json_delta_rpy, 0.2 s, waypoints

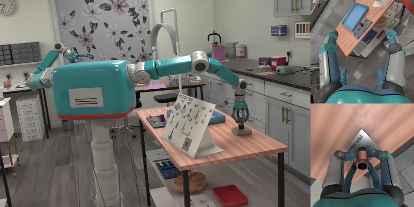R 200 -797 77, 1 -1 -100, 35 -94 1, 30, tips 0 -22 123, 23 0 123, 0 22 123, -22 0 123. L 389 222 434, 9 -76 -64, -96 -23 14, 126, tips 0 73 123, 73 0 123, 0 -73 123, -73 0 123. Base. Camera -1762 -783 658, 95 24 -22, 22 -97 -9

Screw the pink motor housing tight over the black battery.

{"right": {"position": {"x": 0.2, "y": 0.0, "z": -0.1}, "rotation": {"roll": 0.0, "pitch": 0.0, "yaw": -0.3}, "grip": 0.21, "thumb": {"thumb_x": 0.0, "thumb_y": 2.2, "thumb_z": 0.3}, "index": {"index_x": -1.3, "index_y": 0.0, "index_z": 0.4}, "middle": {"middle_x": 0.0, "middle_y": -2.3, "middle_z": -0.7}, "ring": {"ring_x": 3.0, "ring_y": 0.0, "ring_z": 0.1}}, "left": {"position": {"x": 0.2, "y": -0.1, "z": 0.0}}, "base": {"forward": -0.1, "left": 0.0, "turn_left": 0.0}}
